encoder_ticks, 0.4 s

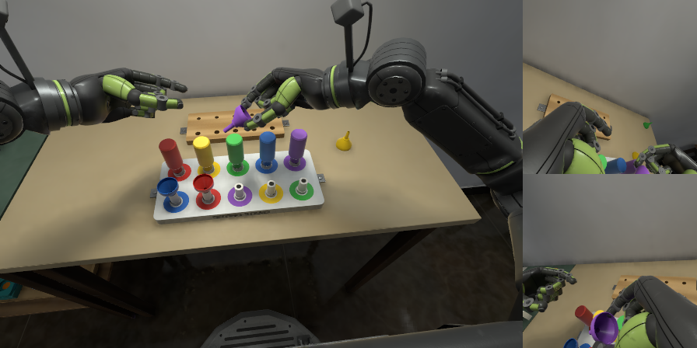R joints 58 45 -45 122 77 -58 81, 431 -19 208, -22 84 -51, 98 17 -13, 22, tips 15 20 124, 15 69 125, 7 45 63, -10 42 56, -22 42 51. L joints 49 59 -35 125 81 -48 97, 452 92 239, -2 -97 -26, -96 -5 28, 36, tips 15 -12 124, 15 -82 125, 6 -44 74, -10 -40 64, -22 -39 59. Torso joints 345. Base. Camera 96 -7 485, 60 -6 -80, -10 -99 0
2706,2564,1536,3439,2920,1394,2968,22,15,20,124,15,69,125,7,45,63,-10,42,56,-22,42,51,2606,2714,1647,3471,2964,1503,3147,36,15,-12,124,15,-82,125,6,-44,74,-10,-40,64,-22,-39,59,345,0,0,2048

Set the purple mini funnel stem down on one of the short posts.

2795,2521,1474,3438,2896,1284,2881,6,16,29,123,17,60,123,7,45,63,-10,43,55,-21,42,51,2606,2714,1647,3471,2963,1503,3149,36,15,-12,124,15,-82,125,6,-44,74,-10,-40,66,-21,-39,59,345,0,0,2048
